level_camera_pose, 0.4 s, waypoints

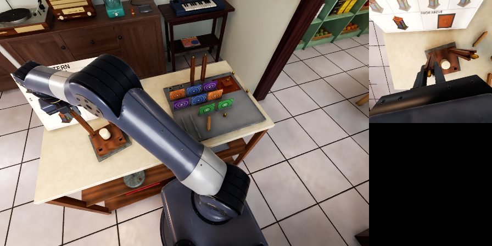R -450 540 397, -10 99 14, 83 0 55, 20. Base. Camera 757, 0 84 55, 100 0 0
R388635349490599514583500555020 B500500500

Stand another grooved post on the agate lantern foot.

R387640349490598514583500555000
